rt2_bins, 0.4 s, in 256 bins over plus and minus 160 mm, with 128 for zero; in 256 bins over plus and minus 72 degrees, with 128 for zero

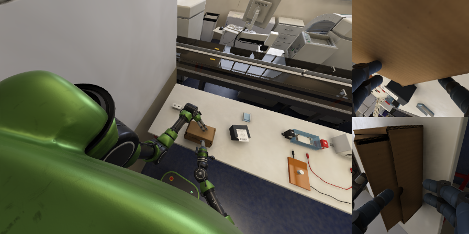R 410 24 93, 64 30 -71, -70 -14 -70, 42, tips 0 -33 146, 12 26 147, -12 26 147. L 567 70 100, -1 -67 -75, 69 53 -49, 80, tips 0 49 146, 12 -49 147, -12 -48 147. Base. Camera 92 36 931, 45 27 -85, 52 -86 0

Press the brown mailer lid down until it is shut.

0 133 85 136 158 143 104 180 128 131 128 128 128 128 128 128 128 125 127 123 131 112 127 96 128 128 128 128 128 128 128 128 128 128 128 128
